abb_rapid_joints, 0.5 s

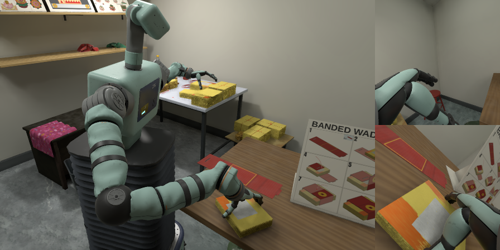R joints 40 57 -40 105 77 -63 21, 512 -205 14, 0 0 -100, 75 66 0, 81, tips 12 -29 91, 18 107 92, 4 106 94. L joints -37 27 69 137 113 -59 35, 259 479 245, 67 -41 -62, -72 -56 -41, 81, tips 13 10 103, 18 -89 104, 3 -89 105. Torso joints 206. Base. Camera 493 -823 602, -24 87 -42, 96 27 1
T_ROB_R: MoveAbsJ [40.3,57.4,-39.5,104.8,77.2,-62.8,21.2], vmax, fine, tool0;
T_ROB_R: g_MoveTo 80.6;
T_ROB_R: Set_thumb [12.4,-29.1,91.1];
T_ROB_R: Set_index [17.7,107.1,91.8];
T_ROB_R: Set_middle [4.0,106.1,93.8];
T_ROB_L: MoveAbsJ [-36.7,26.6,69.5,137.0,112.9,-59.3,34.5], vmax, fine, tool0;
T_ROB_L: g_MoveTo 80.6;
T_ROB_L: Set_thumb [12.7,10.3,103.3];
T_ROB_L: Set_index [17.8,-89.0,104.3];
T_ROB_L: Set_middle [3.4,-89.5,105.3];
Set_torso [206.4];
Set_base [0.0,0.0,0.0];

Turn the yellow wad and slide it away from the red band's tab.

T_ROB_R: MoveAbsJ [42.3,58.1,-41.0,100.3,97.9,-63.8,-10.3], vmax, fine, tool0;
T_ROB_R: Set_thumb [10.9,-26.9,92.6];
T_ROB_R: Set_index [19.7,102.1,94.8];
T_ROB_R: Set_middle [3.3,105.2,94.5];
T_ROB_L: MoveAbsJ [-36.7,26.6,69.5,137.1,112.7,-59.3,34.7], vmax, fine, tool0;
Set_base [0.0,0.1,0.0];
